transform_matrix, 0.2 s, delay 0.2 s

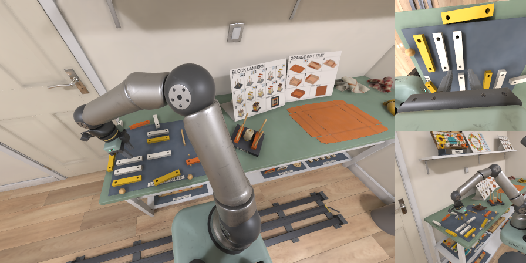R 385 355 86, 0 -18 -98, 100 0 0, 37. Base. Camera 8 133 588, 64 -15 -75, -22 -98 0
matrix: -0.003 1.000 0.004 0.385 0.984 0.004 -0.179 0.355 -0.179 0.003 -0.984 0.086; gripper: 0.037
base: 0.000 0.000 0.000

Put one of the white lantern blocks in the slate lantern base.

matrix: -0.003 1.000 0.004 0.386 0.984 0.003 -0.179 0.359 -0.179 0.003 -0.984 0.043
